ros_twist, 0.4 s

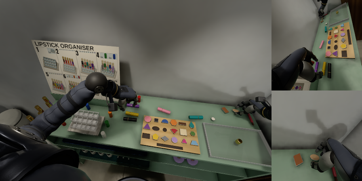R 725 -348 22, 6 40 -91, 99 -15 0, 21, tips 15 21 124, 16 72 125, 6 43 74, -10 40 66, -21 39 60. L 409 200 147, 0 0 -100, -78 63 0, 24, tips 15 -20 124, 15 -74 125, 6 -44 74, -10 -40 66, -22 -39 59. Base. Camera 121 32 642, 60 27 -75, 41 -91 0

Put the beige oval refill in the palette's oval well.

right_twist: {linear: {x: -0.001, y: 0.000, z: -0.012}, angular: {x: 0.00, y: 0.00, z: 0.00}}
right_gripper: {position: 0.021}
right_thumb: {thumb_x: 0.000, thumb_y: 0.000, thumb_z: 0.000}
right_index: {index_x: 0.000, index_y: 0.000, index_z: 0.000}
right_middle: {middle_x: 0.000, middle_y: 0.000, middle_z: 0.000}
right_ring: {ring_x: 0.000, ring_y: 0.000, ring_z: 0.000}
right_little: {little_x: 0.000, little_y: 0.000, little_z: 0.000}
left_twist: {linear: {x: 0.000, y: 0.000, z: 0.000}, angular: {x: 0.00, y: 0.00, z: 0.00}}
left_gripper: {position: 0.024}
left_thumb: {thumb_x: 0.000, thumb_y: 0.000, thumb_z: 0.000}
left_index: {index_x: 0.000, index_y: 0.000, index_z: 0.000}
left_middle: {middle_x: 0.000, middle_y: 0.000, middle_z: 0.000}
left_ring: {ring_x: 0.000, ring_y: 0.000, ring_z: 0.000}
left_little: {little_x: 0.000, little_y: 0.000, little_z: 0.000}
cmd_vel: {linear: {x: 0.000, y: 0.000}, angular: {z: 0.000}}
